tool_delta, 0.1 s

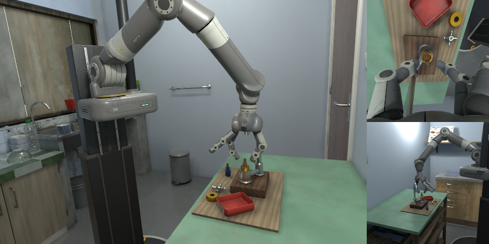R 216 319 841, -8 100 4, -90 -9 42, 39, tips 0 -33 176, 30 125 157, 0 30 178, -30 121 160. Base. Camera 473, -1 20 98, 100 8 0

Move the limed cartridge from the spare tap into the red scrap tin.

R500499510500500500485t500507500i500500500m500493500r500504496 B500500500
